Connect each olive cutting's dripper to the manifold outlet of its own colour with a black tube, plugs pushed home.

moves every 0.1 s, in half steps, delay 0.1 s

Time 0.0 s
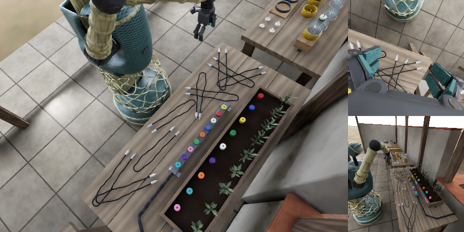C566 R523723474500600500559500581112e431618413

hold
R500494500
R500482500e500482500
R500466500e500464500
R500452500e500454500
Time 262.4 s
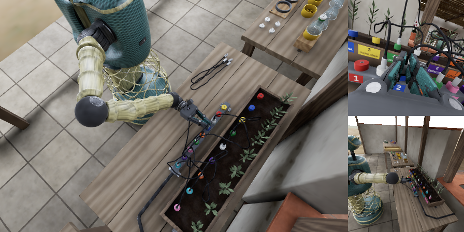C566 R521754349577499436436500423011e407673331

hold
hold
R500492503500500497515
hold
R498492503498500499500
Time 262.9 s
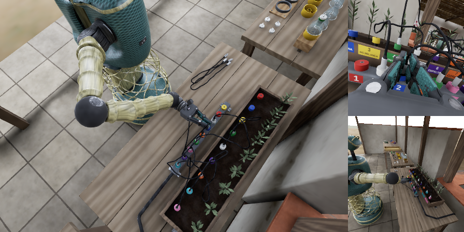C566 R522753349577499436436501423018e407673331

hold
R498502503
R491502509
R479500519e497496500
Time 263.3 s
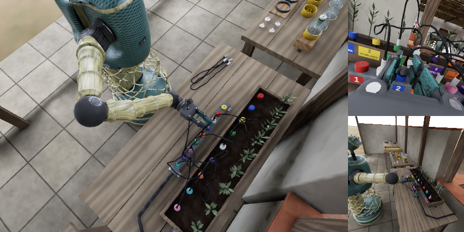C566 R521753349577499436436500423026e407673331

R462498532e493496500
R446488548503500502500e481490499
R433470563505500506500e466476500
R441462561513502517500e455456505
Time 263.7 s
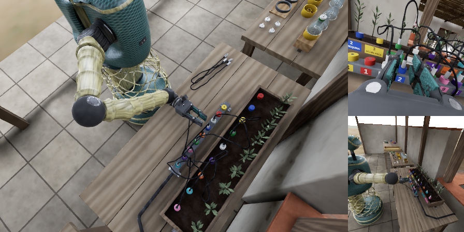C566 R511751357577501436436501423026e402670331

R463468545525504530500e447438512
R482476529534506539500e450426521
R489482522537510541500e461426526
R492484521537514541500e476432530
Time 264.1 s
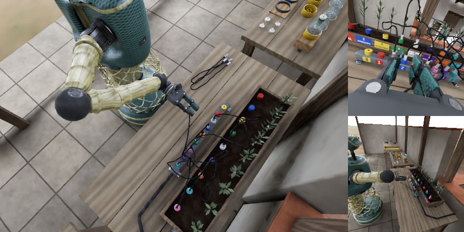C566 R504745366571530437433501425026e393656335

R494486523536518538500
R493488520538520537500
R493488520539522535500
R495488521541524532500
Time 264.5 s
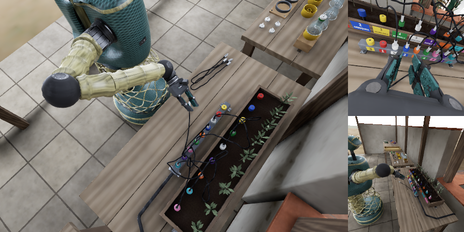C566 R502742371550564442424500435026e391644341

R496490522541524529500
R496492522542526527500
R496492522543528526500
R498494523543528523500
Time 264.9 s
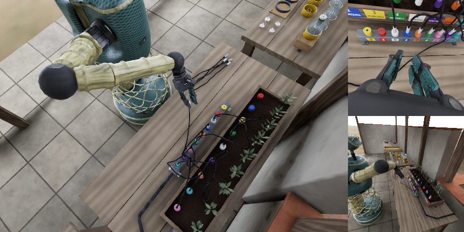C566 R501740376524588459413501450026e393641343

R499494526542530520500
R499496529542534517500
R501496530540536514500
R501498530533538509500
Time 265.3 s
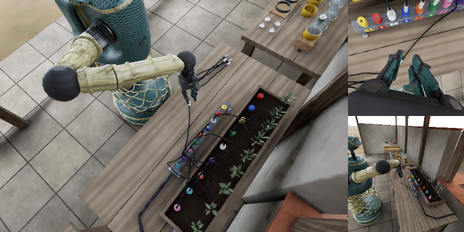C566 R501738382505599485404501472026e395644342

R502500531524538505500
R503500530513534502500
R505500523504526501500e512496504
R503500517500518500500e511496505
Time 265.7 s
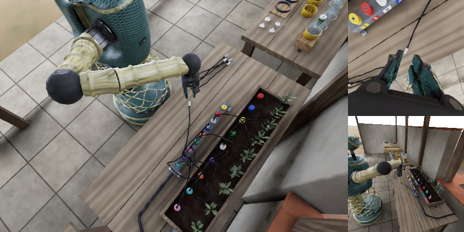C566 R501738389500600500400500498026e397644342

R502500511500512500500
R501498506500506500500
hold
R500500500500502500500
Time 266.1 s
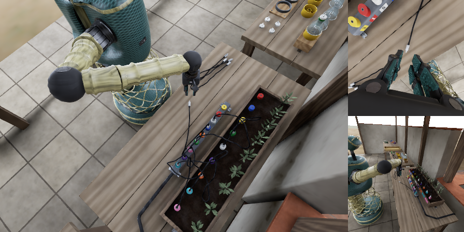C566 R502738391500600500400500506026e398644342

R500500500
hold
hold
R501508496
R499520487
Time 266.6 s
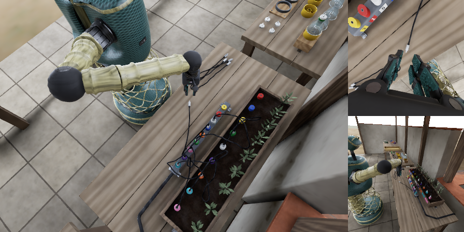C566 R502738390500600500400500507026e398644342

R500538480
R497554476
R499566477500502500500
R498570482
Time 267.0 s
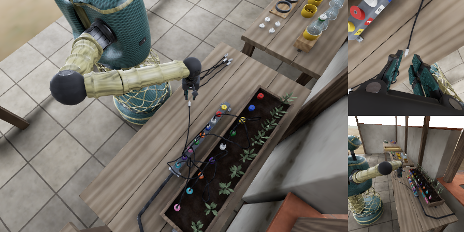C566 R502747386500600500400500507026e399649340

R501562488
R499546494e511524491
R498530499
R500516500
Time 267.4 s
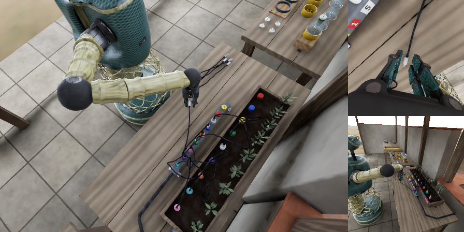C566 R501760384500600500400500508026e402653338

R502508501
hold
R499500502
hold
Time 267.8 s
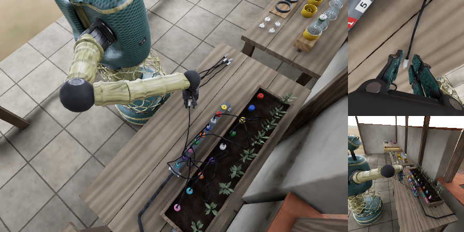C566 R502761384500600500400500508026e402654338

hold
hold
R500504500500500500493
R497510500
R496518499500498500500
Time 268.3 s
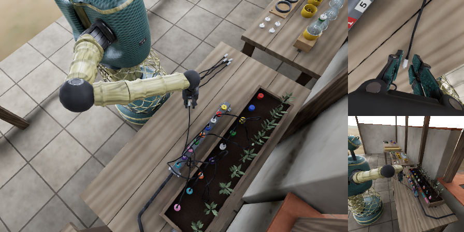C566 R501762383500600500400500508019e402654338

R496522499
R497526500
R499526502
R499520502
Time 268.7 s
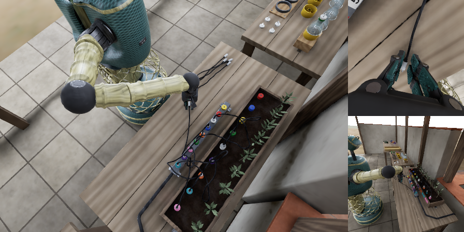C566 R501767383500600500400500507019e404656337

R500514500
R500508500
hold
hold
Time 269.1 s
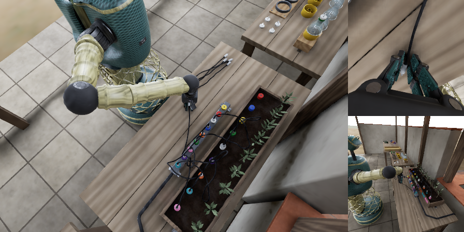C566 R500770383500600500400500507019e404657337

hold
R502498501500500500481
hold
hold
R499500502
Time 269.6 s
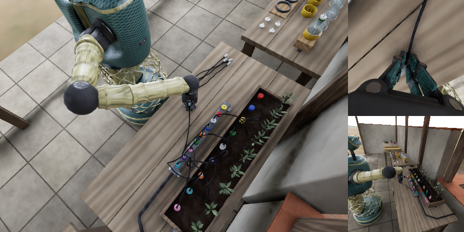C566 R501770383500600500400500507012e404657337

hold
hold
R500500500
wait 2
R502488501
R502472501
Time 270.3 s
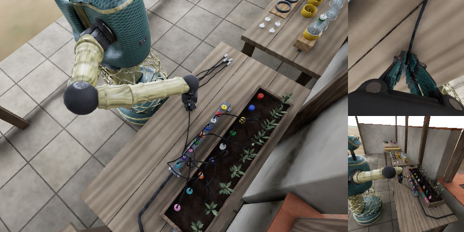C566 R500769383500600500400500507011e404657337

R507450505
R514430508500496500500
R532416511494482501500e509466519
R547412517487470501500e529460528
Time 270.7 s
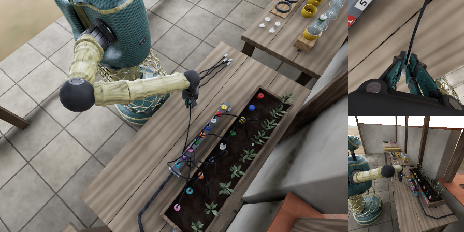C566 R503757384501600499400501504011e403651339

R552426517477464498500
R549444513469460495500
R549456511463462490500
R547464509461464489500
